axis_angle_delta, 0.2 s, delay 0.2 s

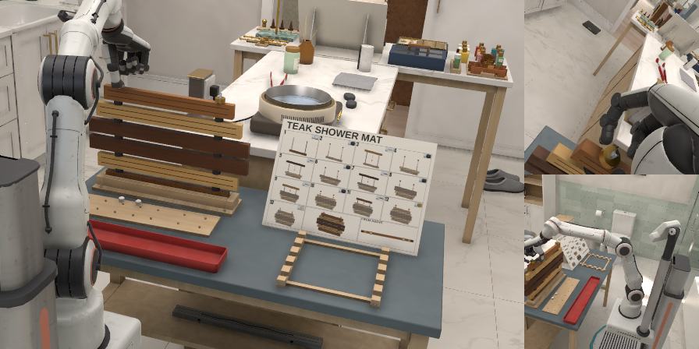R 697 208 311, 0 0 -100, 100 0 0, 7, tips 8 46 155, 42 86 156, 9 63 99, -14 59 88, -30 58 80. Base. Camera -881 -625 856, 88 23 -41, 28 -96 7

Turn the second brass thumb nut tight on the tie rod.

position: 0.0 0.0 0.0; gripper: 0.0; thumb: 0.9 1.0 -0.1; index: -0.6 -1.0 -0.3; middle: 0.0 0.0 0.0; ring: 0.0 0.0 0.0; little: 0.0 0.0 0.0
base: 0.0 0.0 0.0
